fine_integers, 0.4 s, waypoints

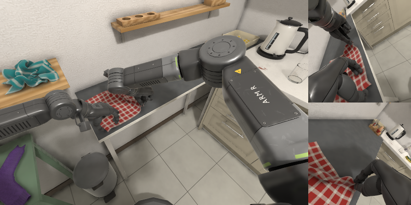R 531 -53 42, 1 -2 -100, 59 -81 2, 0, tips 15 38 125, 23 48 125, 8 49 126, -10 43 56, -22 42 51. L 450 108 16, 0 1 -100, -54 84 1, 48, tips 15 -15 124, 23 -78 126, 6 -78 125, -10 -40 66, -21 -39 60. Base. Head -11 46. Camera 80 -14 519, 67 -14 -73, -20 -98 0
53122,-5298,4184,29676,9658,54,0,1452,3795,12536,2313,4832,12509,816,4896,12623,-1046,4263,5588,-2210,4187,5077,45046,10779,1617,-8808,30146,87,4753,1520,-1535,12390,2345,-7770,12555,596,-7805,12491,-969,-3981,6610,-2133,-3920,5953,0,0,0,-1994,8010

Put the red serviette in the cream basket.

53115,-5298,4185,29675,9658,55,0,1691,6322,11559,2003,3757,12049,459,3736,11987,-1068,4292,5581,-2155,4144,5128,45007,10778,1111,-8810,30144,84,4776,1527,-1560,12373,2362,-7801,12533,603,-7871,12526,-973,-3973,6610,-2109,-3924,5959,5,-5,0,-2005,8030
